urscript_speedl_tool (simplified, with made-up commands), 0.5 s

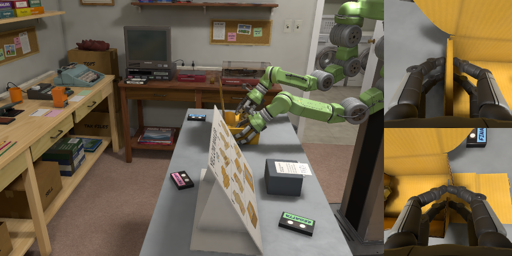R 245 584 1510, -60 79 -10, -3 10 99, 0, tips 19 -8 144, 18 5 144, -18 7 145, -18 -8 146. L 200 610 1298, -74 67 5, 1 -5 100, 9, tips 18 14 145, 18 -11 145, -18 -13 145, -18 13 145. Base. Camera 1522, 0 40 92, 100 -1 0

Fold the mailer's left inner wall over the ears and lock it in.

right: speedl(in_tool([0.006, -0.002, 0.003, 0.00, 0.01, 0.00]), a=5)
right: rq_move(255)
right: set_thumb([0.000, -0.003, 0.002])
right: set_index([0.000, 0.005, 0.003])
right: set_middle([0.000, 0.005, 0.002])
right: set_ring([0.000, -0.005, 0.002])
left: speedl(in_tool([0.031, -0.002, -0.017, 0.01, -0.08, -0.01]), a=5)
left: rq_move(255)
left: set_thumb([0.000, -0.003, 0.001])
left: set_index([0.000, 0.005, 0.000])
left: set_middle([0.000, 0.006, -0.001])
left: set_ring([0.000, -0.002, 0.001])
set_base([0.000, 0.000, 0.000])
